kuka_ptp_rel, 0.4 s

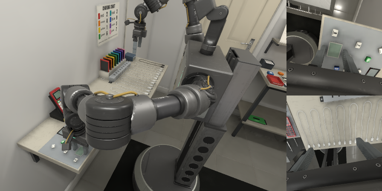R joints 162 12 -147 120 -30 47 -173, 422 -178 277, 0 0 -100, 0 -100 0, 110. L joints 112 54 -127 106 -68 8 43, 483 421 15, 0 0 -100, 99 -11 0, 42. Torso joints 674. Base. Camera 208 790 645, 10 -80 -59, -97 -22 14

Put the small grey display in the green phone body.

R: PTP_REL {A1 -0.05, A2 -0.06, A3 0.01, A4 -0.10, A5 -0.01, A6 0.06, A7 0.00}
L: PTP_REL {A1 -0.49, A2 -0.01, A3 -0.07, A4 -0.21, A5 0.38, A6 -0.41, A7 -0.15}
L: GRIP(38.4)
